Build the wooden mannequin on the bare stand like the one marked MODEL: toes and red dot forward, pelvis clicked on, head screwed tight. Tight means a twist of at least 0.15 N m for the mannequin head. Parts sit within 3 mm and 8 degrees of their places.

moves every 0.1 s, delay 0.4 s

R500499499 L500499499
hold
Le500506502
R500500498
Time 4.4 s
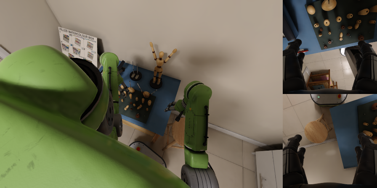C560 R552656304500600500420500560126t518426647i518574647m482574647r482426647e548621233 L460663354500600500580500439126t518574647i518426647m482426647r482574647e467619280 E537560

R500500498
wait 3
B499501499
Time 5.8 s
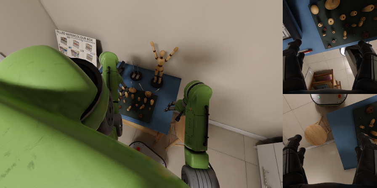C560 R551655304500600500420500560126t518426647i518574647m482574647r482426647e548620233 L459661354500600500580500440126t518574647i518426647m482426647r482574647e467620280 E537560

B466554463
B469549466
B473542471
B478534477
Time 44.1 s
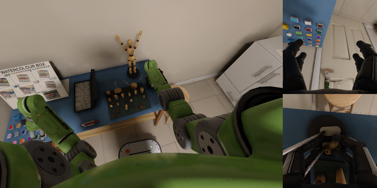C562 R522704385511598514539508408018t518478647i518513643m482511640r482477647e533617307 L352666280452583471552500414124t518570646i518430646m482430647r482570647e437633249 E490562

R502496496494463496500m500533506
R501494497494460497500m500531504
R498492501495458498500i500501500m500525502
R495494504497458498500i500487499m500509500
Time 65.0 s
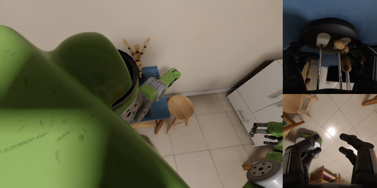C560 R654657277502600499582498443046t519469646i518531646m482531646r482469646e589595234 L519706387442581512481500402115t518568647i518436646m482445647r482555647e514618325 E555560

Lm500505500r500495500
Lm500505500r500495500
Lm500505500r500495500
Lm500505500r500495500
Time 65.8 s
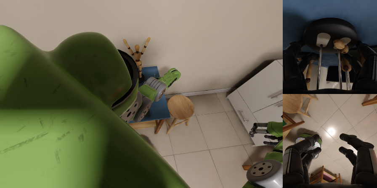C560 R654657277502600499582498443046t519469646i518531646m482531646r482469646e589595234 L519706387442581512481500402115t518568647i518436646m482456646r482544646e514618325 E555560

Lm500505500r500495500
Lm500505500r500495500
Lm500505500r500495500
Lm500505500r500495500
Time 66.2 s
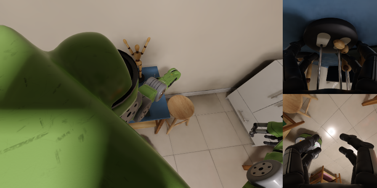C560 R654657277502600499582498443046t519469646i518531646m482531646r482469646e589595234 L519706387442581512481500402115t518568647i518436646m482462646r482538646e514618325 E555560

Lm500505500r500495500
Lm500505500r500495500
Lm500505500r500495500
Lm500505500r500495500
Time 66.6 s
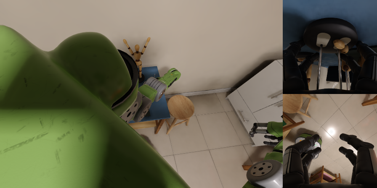C560 R654657277502600499582498443046t519469646i518531646m482531646r482469646e589595234 L519706387442581512481500402115t518568646i518436646m482467647r482533647e514618325 E555560

Lm500505500r500495500
Lm500505500r500495500
Lm500505500r500495500
Lm500505500r500495500
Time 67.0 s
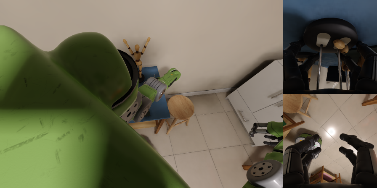C560 R654657277502600499582498443046t519469646i518531646m482531646r482469646e589595234 L519706387442581512481500402115t518568646i518436646m482473647r482527647e514618325 E555560

Lm500505500r500495500
Lm500505500r500495500
Lm500505500r500495500
Lm500505500r500495500
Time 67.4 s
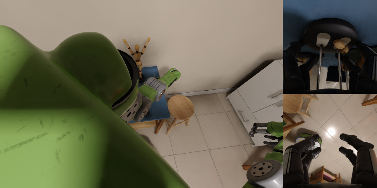C560 R654657277502600499582498443046t519469646i518531646m482531646r482469646e589595234 L519706387442581512481500402115t518568646i518436646m482479647r482521647e514618325 E555560

Lm500505500r500495500
Lm500505500r500495500
Lm500505500r500495500
Lm500505500r500495500
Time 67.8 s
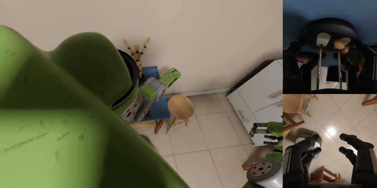C560 R654657277502600499582498443046t519469646i518531646m482531646r482469646e589595234 L519706387442581512481500402115t518568646i518436646m482484647r482516647e514618325 E555560

Lm500505500r500495500
Lt500494500i500503500m500501499r500499499
Lt500474500i500523502m500517491r500483491
Lt500461498i500544499m500531479r500469479
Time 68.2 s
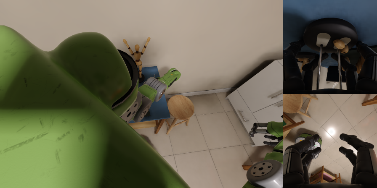C560 R654657277502600499582498443046t519469646i518531646m482531646r482469646e589595234 L519706387442581512481500402115t518568646i518436646m482490647r482510647e514618325 E555560

Lt500454495i500559493m500539469r500461469
Lt500457497i500561493m500538471r500462471
Li500559494
Lt500459497m500537472
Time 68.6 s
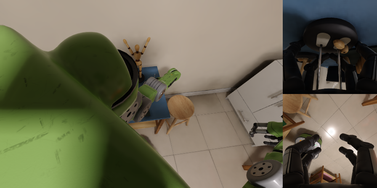C560 R654657277502600499582498443046t519469646i518531646m482531646r482469646e589595234 L519706386442581512481500402110t518562646i518436646m482494645r482506645e514618325 E555560

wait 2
L500495500499500500500
L500492499499501500500
L503490495499504500500
L506489490500508500500
L508490484500512500500
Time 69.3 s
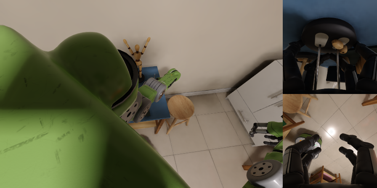C560 R654657278502600499582498443046t519469646i518531646m482531646r482469646e589595235 L519707386442581512480501402108t518560646i518436646m482495645r482505645e514619325 E555560

L509492480500514500500
L510490478500514500500
L510491479501514499500
L509494480501515499500
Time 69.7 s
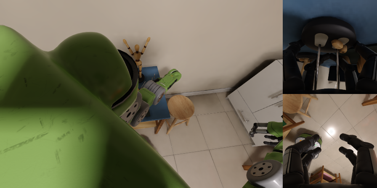C560 R654657277502600498582498443046t519469646i518531646m482531646r482469646e589595233 L520705383443581514475499403108t519559646i518435646m482495645r482505645e512620319 E555560

L507497480500515500500
L507496480500514500500
L507496479500514500500
L506497478500514500500
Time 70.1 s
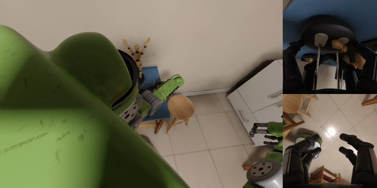C560 R654657277502600499582498443046t519469646i518531646m482531646r482469646e589595234 L524703377447581526456500410108t519559646i518435646m482495645r482505645e507625307 E555560

L505497479500514500500
L505497479500515499500
L504497478500515499500
L503496478500515500500
